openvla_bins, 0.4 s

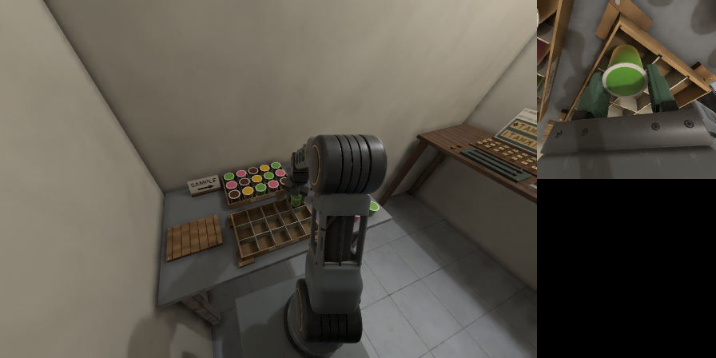R 117 75 759, 0 72 70, 90 30 -31, 50. Camera 662, 0 -72 -70

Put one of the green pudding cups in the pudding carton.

128 139 139 128 128 128 177
